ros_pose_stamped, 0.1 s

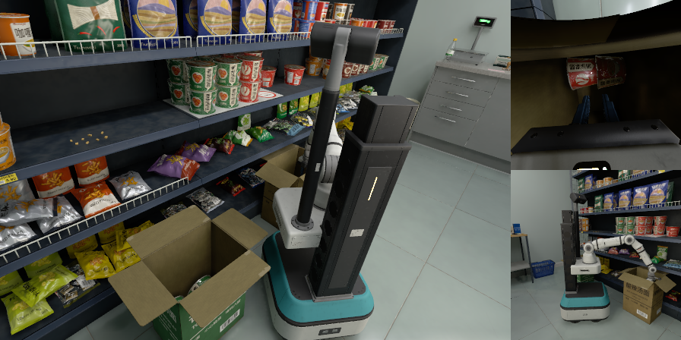R 674 -136 320, 2 3 -100, -79 -61 -3, 22. Base. Camera -870 520 1330, 84 -17 -52, -16 -98 8
pose: {position: {x: 0.6744, y: -0.1361, z: 0.3204}, orientation: {x: -0.897, y: 0.441, z: -0.001, w: 0.016}}
gripper: {position: 0.0224}
base: {forward: 0.0000, left: 0.0000, turn_left: 0.000}

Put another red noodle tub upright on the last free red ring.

pose: {position: {x: 0.6743, y: -0.1358, z: 0.2646}, orientation: {x: -0.897, y: 0.441, z: -0.003, w: 0.017}}
base: {forward: 0.0001, left: 0.0000, turn_left: 0.000}
